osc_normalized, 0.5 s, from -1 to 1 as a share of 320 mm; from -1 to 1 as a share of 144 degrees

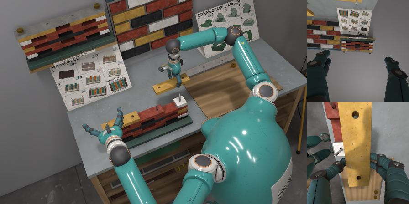R 469 -143 243, 0 0 -100, 90 -44 0, 49, tips 0 -33 145, 12 33 147, -12 33 146. L 433 348 460, 88 -41 -24, 42 91 0, 126, tips 0 75 145, 12 -74 147, -12 -74 147. Base. Camera -280 718 1421, 48 -44 -76, -75 -65 -10

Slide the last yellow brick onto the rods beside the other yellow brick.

[-0.091, 0.194, -0.002, 0.000, 0.000, 0.003, 0.45, 0.000, 0.000, 0.000, 0.000, 0.000, 0.000, 0.000, 0.000, 0.000, 0.000, 0.000, 0.000, 0.000, 0.000, 0.000, -1.00, 0.000, 0.000, 0.000, 0.000, 0.000, 0.000, 0.000, 0.000, 0.000, 0.000, 0.000, 0.000]
